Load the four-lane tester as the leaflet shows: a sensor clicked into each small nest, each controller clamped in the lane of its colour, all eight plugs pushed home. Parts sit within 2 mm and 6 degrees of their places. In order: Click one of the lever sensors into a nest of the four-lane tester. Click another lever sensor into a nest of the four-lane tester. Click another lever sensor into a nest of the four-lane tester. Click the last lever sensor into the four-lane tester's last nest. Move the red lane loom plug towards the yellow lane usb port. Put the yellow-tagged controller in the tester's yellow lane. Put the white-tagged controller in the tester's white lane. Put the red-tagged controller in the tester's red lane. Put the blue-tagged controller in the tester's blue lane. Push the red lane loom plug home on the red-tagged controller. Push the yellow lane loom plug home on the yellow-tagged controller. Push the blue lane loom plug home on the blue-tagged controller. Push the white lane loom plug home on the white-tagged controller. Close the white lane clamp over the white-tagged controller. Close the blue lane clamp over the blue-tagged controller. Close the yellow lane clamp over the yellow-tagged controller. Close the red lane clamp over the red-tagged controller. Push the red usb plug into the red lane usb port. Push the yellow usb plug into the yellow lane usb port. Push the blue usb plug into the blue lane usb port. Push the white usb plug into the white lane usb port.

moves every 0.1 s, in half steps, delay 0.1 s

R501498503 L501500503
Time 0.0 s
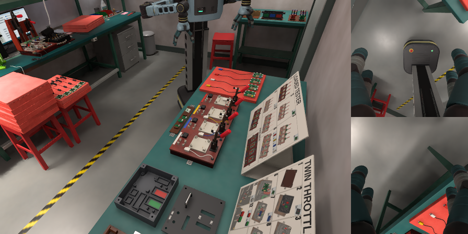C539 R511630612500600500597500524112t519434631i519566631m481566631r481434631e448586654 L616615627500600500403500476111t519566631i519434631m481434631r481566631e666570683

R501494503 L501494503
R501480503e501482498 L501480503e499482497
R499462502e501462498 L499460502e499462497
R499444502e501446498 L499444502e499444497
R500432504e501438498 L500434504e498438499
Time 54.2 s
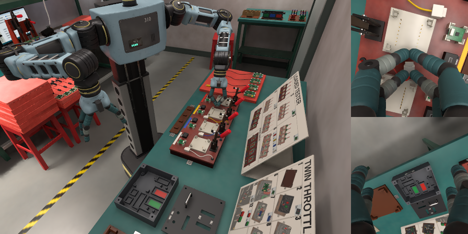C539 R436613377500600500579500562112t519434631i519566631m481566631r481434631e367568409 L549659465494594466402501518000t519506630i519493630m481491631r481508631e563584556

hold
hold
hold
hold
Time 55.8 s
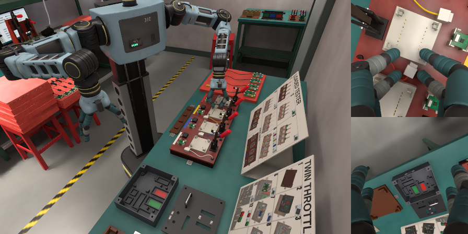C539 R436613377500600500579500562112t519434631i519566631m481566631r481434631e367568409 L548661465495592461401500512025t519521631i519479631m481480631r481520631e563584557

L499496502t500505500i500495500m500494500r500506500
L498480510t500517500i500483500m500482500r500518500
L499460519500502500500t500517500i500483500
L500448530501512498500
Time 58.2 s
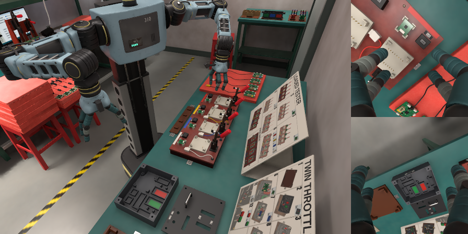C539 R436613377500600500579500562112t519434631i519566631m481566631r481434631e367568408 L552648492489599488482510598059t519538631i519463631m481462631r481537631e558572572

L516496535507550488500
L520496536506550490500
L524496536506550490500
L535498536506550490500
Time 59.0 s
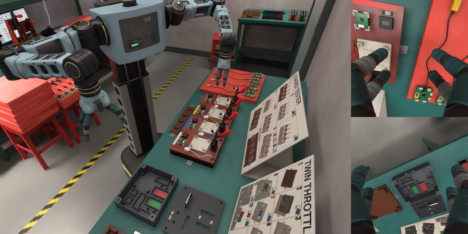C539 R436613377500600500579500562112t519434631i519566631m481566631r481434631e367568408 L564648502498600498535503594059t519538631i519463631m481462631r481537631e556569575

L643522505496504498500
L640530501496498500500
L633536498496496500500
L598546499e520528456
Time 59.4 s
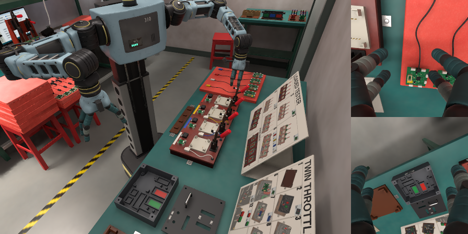C539 R436613377500600500579500562112t519434631i519566631m481566631r481434631e367568408 L583651503497600497539504592059t519538631i519463631m481462631r481538631e558571572

L559552498e514522465
L524542499e509512478
hold
hold
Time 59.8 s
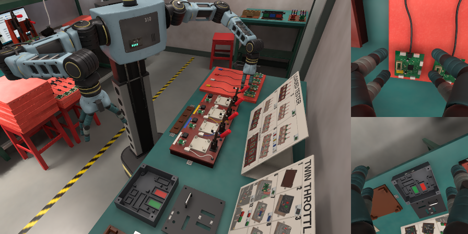C539 R436613377500600500579500562112t519434631i519566631m481566631r481434631e366568409 L596660503497600495538506592059t519538631i519463631m481462631r481538631e561575566

hold
hold
hold
L500516500499502497500
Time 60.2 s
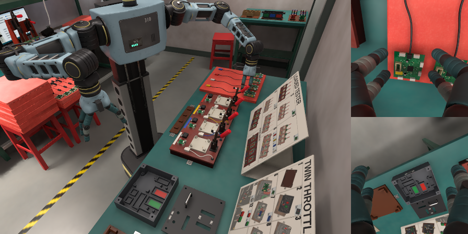C539 R436613377500600500579500562112t519434631i519566631m481566631r481434631e367568409 L596660502497600495537505593059t519538631i519463631m481462631r481538631e561575566

L499534497499504497500
L499546497
L499544497
L498530499
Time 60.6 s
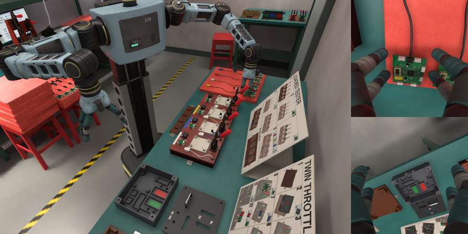C539 R436613377500600500579500562112t519434631i519566631m481566631r481434631e367568409 L596665502498600495539505592059t519538631i519463631m481462631r481538631e562577564

hold
hold
hold
hold
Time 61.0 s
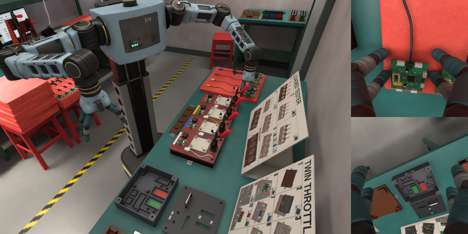C539 R436613377500600500579500562112t519434631i519566631m481566631r481434631e367568409 L596668502498600495539505592059t519538631i519463631m481462631r481538631e562578563

Lt500495500i500505500m500505500r500495500
hold
Lt500495500i500505500m500505500r500495500
Li500504500m500505500r500496500
Lt500496499i500508499m500509499r500491499
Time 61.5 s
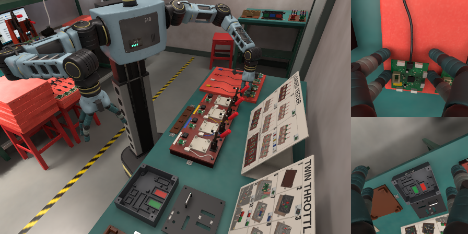C539 R436613377500600500579500562112t519434631i519566631m481566631r481434631e367568409 L596668502498600495539505592050t519533631i519467631m481465631r481534631e562578563

Lt500494499i500509499m500511499r500490499
Lr500490499
L500500500t500502500i500496500m500502500r500498500
Lt500503501i500494501
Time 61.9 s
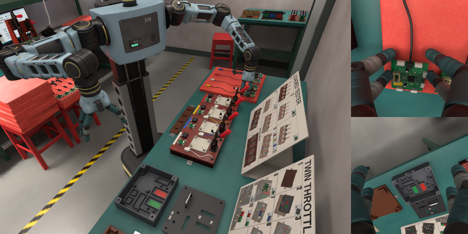C539 R436613377500600500579500562112t519434631i519566631m481566631r481434631e367568408 L596668502498600495539505592036t519528630i519475630m481467631r481533631e562578563

Lr500497500
L499500502m500503500
Lr500496500
L499496502r500495500
L495476502m500504500
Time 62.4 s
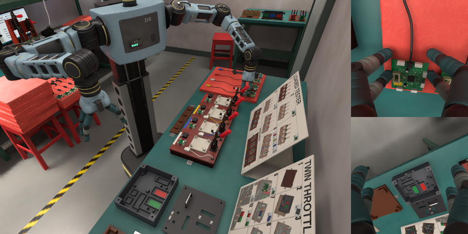C539 R436613377500600500579500562112t519434631i519566631m481566631r481434631e367568408 L596668502498600495539505592046t519531631i519469631m481467631r481534631e562578563

L490450503500498500500
L478418502m500505500r500495499
L462394502501496503500
L443380502m500506500r500494499
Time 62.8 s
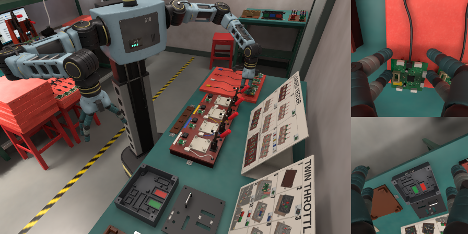C539 R436613377500600500579500562112t519434631i519566631m481566631r481434631e367568409 L595660502499600495538505592046t519531631i519469631m481466631r481533631e560574567

L430376502m500506499
L421376502m500507499
L418378501503500503500r500494499
L416376500502500505500m500507499
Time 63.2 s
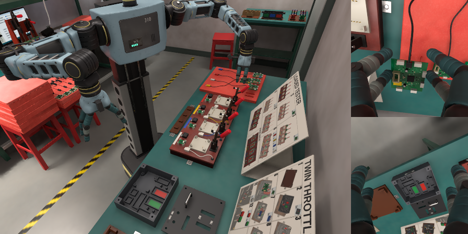C539 R436613377500600500579500562112t519434631i519566631m481566631r481434631e367568408 L584641502498600495537506593046t519531631i519469631m481467632r481533631e557568575

L416378500r500493499
L415378502502500505500m500508499
L412380499502500505500
L406390487503500508500m500508498
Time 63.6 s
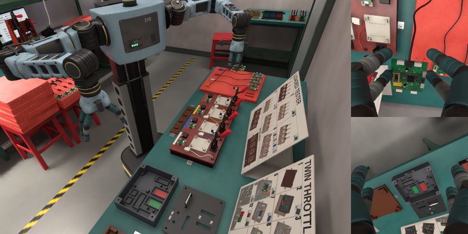C539 R436613377500600500579500562112t519434631i519566631m481566631r481434631e367568408 L571621502497600495537505593046t519531631i519469631m481467632r481533631e554565579

L398404474505500509500r500492499
L392426453506500511500m500509498
L386448436507502514500
L382470424507502516500e556520389
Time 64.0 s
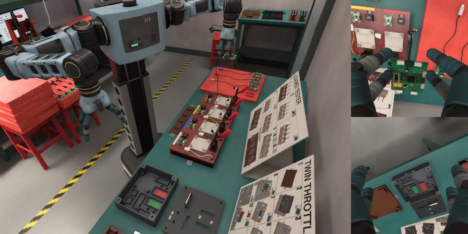C539 R436613377500600500579500562112t519434631i519566631m481566631r481434631e367568408 L555607497493600498536505593046t519531631i519469631m481467631r481533631e559566571

L380486418508502518500r500491499e552518379
L375496425509500521500m500509499
L369504434512500524500
L363510450515500528500m500510499
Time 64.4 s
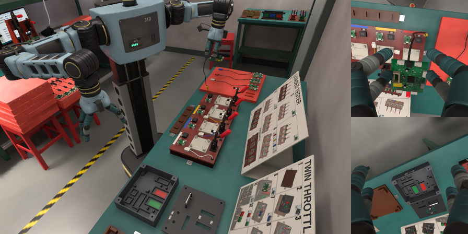C539 R436614377500600500579500562112t519434631i519566631m481566631r481434631e367568408 L536604485484599502537504593046t519531631i519469631m481467631r481533631e566569552

L359516464515500532500r500490499
L356522476515500537500
L362534483517500537500r500490498
L384562487515500537500r500489498
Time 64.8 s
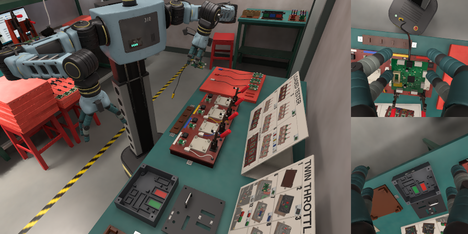C539 R436614377500600500579500562112t519434631i519566631m481566631r481434631e367568409 L517606479471595510536502593046t519531631i519469631m481468631r481533631e567573539

L413592490514500534500
L455618493511498526500m500511498e488558493
L496628490
L536622480497500497500r500489498
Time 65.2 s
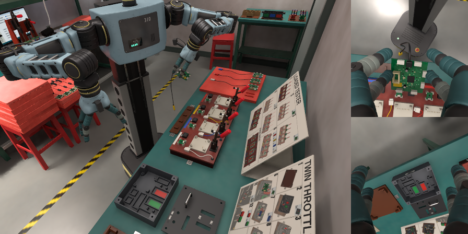C539 R436614377500600500579500562112t519434631i519566631m481566631r481434631e366568409 L501621476453586519536499593046t519531631i519469631m481467631r481533631e565583532

L569608468489500480500
L591592457481500466500m500512498
L602584451478500459500
L608578447477500456500r500488498
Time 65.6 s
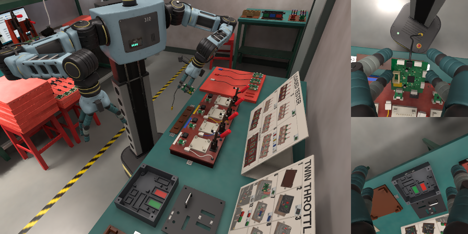C539 R436613377500600500579500562112t519434631i519566631m481566631r481434631e366568409 L511638471461591514536501593046t519531631i519469631m481467631r481533631e565586533

L610576448477500456500
L610570448477500456500
L605566450478500459500e498502488
L588554458482500465500m500513498r500488497
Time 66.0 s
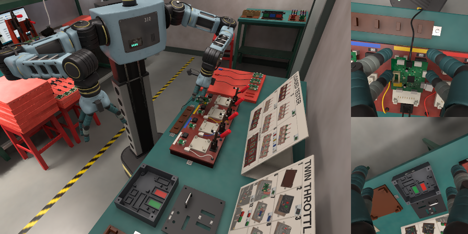C539 R436614377500600500579500562112t519434631i519566631m481566631r481434631e366568409 L529650462483598503537504593046t519531631i519469631m481467631r481532631e564587532

L569542468485500472500r500487497
L544526481491500481500
Lm500513497
hold
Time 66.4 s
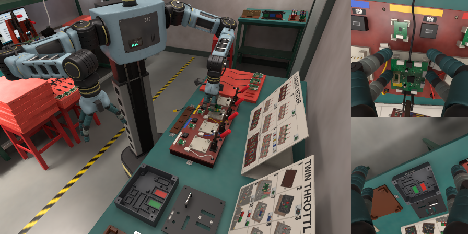C539 R436614377500600500579500562112t519434631i519566631m481566631r481434631e366568409 L540657456497600496537505593046t519531631i519469631m481467631r481532631e564587531

Lm500514497
hold
hold
hold
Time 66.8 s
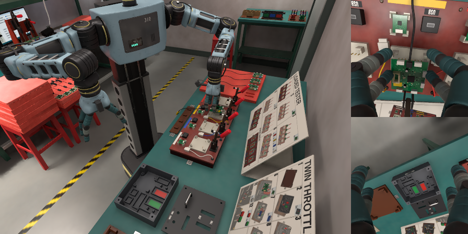C539 R436614377500600500579500562112t519434631i519566631m481566631r481434631e366568409 L540657456498600495537505593046t519531631i519469631m481468631r481532631e564588531

L499502502499500502500r500486498
L501508503500502506500
L501516503500502511500m500515498
L503520503502502512500m500515497
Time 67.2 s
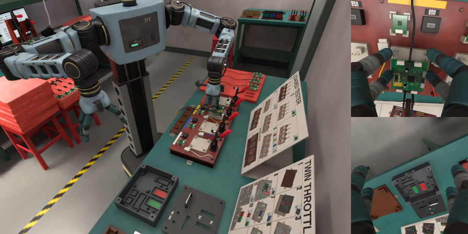C539 R436614377500600500579500562112t519434631i519566631m481566631r481434631e366568409 L540658456496600495538506592046t519531631i519469631m481468631r481532631e564588531

L503522503502502512500
L501520503r500485497
L499518502
hold
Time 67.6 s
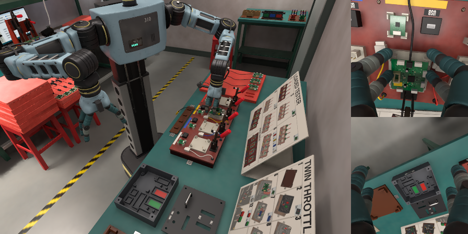C539 R436614377500600500579500562112t519434631i519566631m481566631r481434631e366568409 L541662456491599496538507592046t519531631i519469631m481468631r481533631e564589531

hold
hold
Lm500515497r500484497
hold
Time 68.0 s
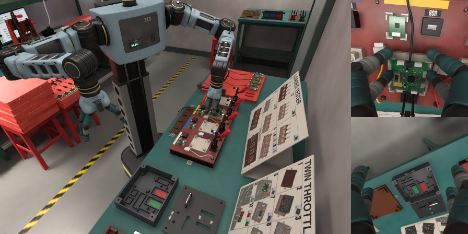C539 R436613377500600500579500562112t519434631i519566631m481566631r481434631e366568409 L540662456491599496538507592046t519531631i519469631m481468631r481533631e563590531

hold
Lt500505500i500495500m500511498r500488498
Lt500507500i500493500m500508499r500491498
Lm500507499r500492499
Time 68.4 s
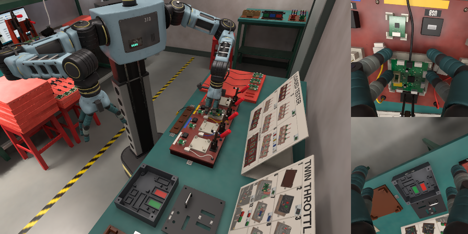C539 R436614377500600500579500562112t519434631i519566631m481566631r481434631e366568409 L540662456491599496538507592047t519532631i519468631m481468631r481533631e563590531

Lm500506499r500493499
Lm500505499r500494499
Lm500504499r500495499
Lm500503499r500496499
Lm500502500r500497500
Lm500501500r500498500
Lm500501500
Lm500499500r500499500
Lr500499500
Lm500498500r500501500
Lm500498500
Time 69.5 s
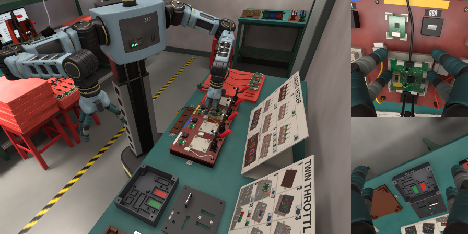C539 R436614377500600500579500562112t519434631i519566631m481566631r481434631e366568409 L541663456491599496538507592059t519538631i519462631m481465631r481535631e563590531

Lm500497500r500502500
Lr500503500
hold
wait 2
Lr500501500
